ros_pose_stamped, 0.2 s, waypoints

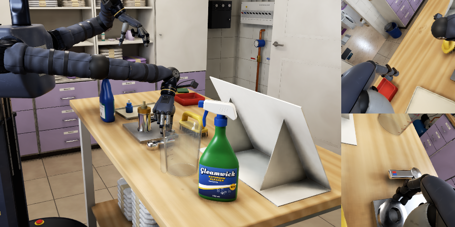R 634 -78 909, 0 0 -100, -18 -98 0, 52, tips 15 11 125, 24 78 125, 6 78 125, -10 42 56, -22 42 51. L 456 206 1212, 0 0 -100, -100 0 0, 96, tips 15 12 123, 24 -105 124, 6 -106 125, -10 -40 66, -22 -39 60. Base. Camera 743 -1386 1382, -7 95 -30, 100 8 0
right_pose: {position: {x: 0.6336, y: -0.0783, z: 0.9087}, orientation: {x: -0.996, y: 0.091, z: 0.002, w: 0.002}}
right_gripper: {position: 0.0515}
right_thumb: {thumb_x: 0.0149, thumb_y: 0.0114, thumb_z: 0.1245}
right_index: {index_x: 0.0239, index_y: 0.0780, index_z: 0.1254}
right_middle: {middle_x: 0.0063, middle_y: 0.0779, middle_z: 0.1253}
right_ring: {ring_x: -0.0104, ring_y: 0.0422, ring_z: 0.0559}
right_little: {little_x: -0.0220, little_y: 0.0419, little_z: 0.0511}
left_pose: {position: {x: 0.4556, y: 0.2061, z: 1.2123}, orientation: {x: 0.707, y: -0.707, z: 0.000, w: 0.000}}
left_gripper: {position: 0.0960}
left_thumb: {thumb_x: 0.0151, thumb_y: 0.0123, thumb_z: 0.1230}
left_index: {index_x: 0.0239, index_y: -0.1054, index_z: 0.1243}
left_middle: {middle_x: 0.0059, middle_y: -0.1062, middle_z: 0.1253}
left_ring: {ring_x: -0.0099, ring_y: -0.0398, ring_z: 0.0664}
left_little: {little_x: -0.0216, little_y: -0.0387, little_z: 0.0598}
base: {forward: 0.0000, left: 0.0000, turn_left: 0.000}

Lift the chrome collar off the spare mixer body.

right_pose: {position: {x: 0.6335, y: -0.0782, z: 0.9085}, orientation: {x: -0.996, y: 0.091, z: 0.002, w: 0.002}}
right_gripper: {position: 0.0551}
right_thumb: {thumb_x: 0.0149, thumb_y: 0.0094, thumb_z: 0.1245}
right_index: {index_x: 0.0239, index_y: 0.0810, index_z: 0.1253}
right_middle: {middle_x: 0.0063, middle_y: 0.0809, middle_z: 0.1253}
right_ring: {ring_x: -0.0107, ring_y: 0.0425, ring_z: 0.0556}
right_little: {little_x: -0.0216, little_y: 0.0418, little_z: 0.0510}
left_thumb: {thumb_x: 0.0151, thumb_y: 0.0120, thumb_z: 0.1231}
left_index: {index_x: 0.0235, index_y: -0.1056, index_z: 0.1243}
left_middle: {middle_x: 0.0055, middle_y: -0.1062, middle_z: 0.1253}
left_ring: {ring_x: -0.0100, ring_y: -0.0397, ring_z: 0.0660}
left_little: {little_x: -0.0211, little_y: -0.0387, little_z: 0.0603}
base: {forward: 0.0002, left: 0.0000, turn_left: 0.000}
